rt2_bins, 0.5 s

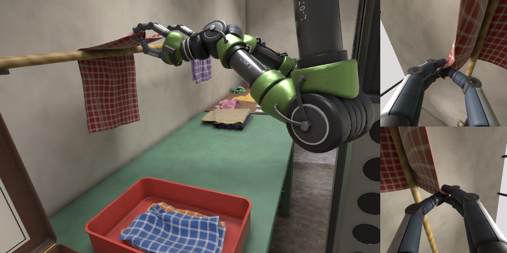R 512 -87 567, 88 10 47, -46 -6 88, 0, tips 0 -5 145, 12 4 148, -12 5 147. L 487 118 565, 88 10 47, 47 6 -88, 0, tips 0 4 145, 12 -4 147, -12 -4 147. Base. Camera 39 716 521, 44 -84 -33, -90 -43 -10

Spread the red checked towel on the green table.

0 121 95 128 128 125 122 255 128 128 128 128 128 128 128 128 128 126 95 128 129 124 120 255 128 128 128 128 128 128 128 128 128 128 128 128
